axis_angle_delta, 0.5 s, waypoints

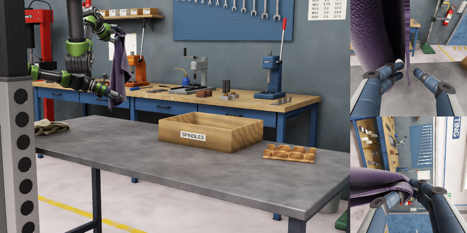R 566 -3 485, 99 9 -7, 7 1 100, 0, tips 0 -6 145, 12 9 147, -12 5 147. L 531 -23 162, 90 -16 -41, -17 -98 0, 20, tips 0 19 146, 12 -18 147, -12 -18 147. Base. Camera -1131 -1634 458, 79 59 -17, 60 -80 0

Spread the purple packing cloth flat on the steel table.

right position: 0.0 0.0 0.0; thumb: 0.0 2.6 -1.5; index: 0.0 -2.3 -1.1; middle: 0.0 -2.1 -1.2
left position: 0.0 0.4 0.1; gripper: 0.3; thumb: 0.0 -1.0 0.0; index: 0.0 0.9 0.0; middle: 0.0 0.9 0.0
base: 0.0 0.0 0.0
